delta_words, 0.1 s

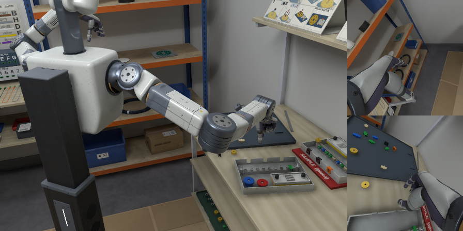R 334 711 1195, 0 100 0, 41 0 91, 24, tips 14 19 124, 15 74 125, 7 43 74, -10 39 65, -21 39 59. L -427 350 1698, 0 100 0, -41 0 -91, 96, tips 15 12 123, 21 -106 124, 4 -106 125, -13 -107 122, -28 -104 102. Base. Camera 814, -3 44 90, 100 6 0

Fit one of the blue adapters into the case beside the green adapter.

R left 43 away 54 cw 13 open 1t500500500i500500500m500500500r500501501l500500500 L right 0 B500500500
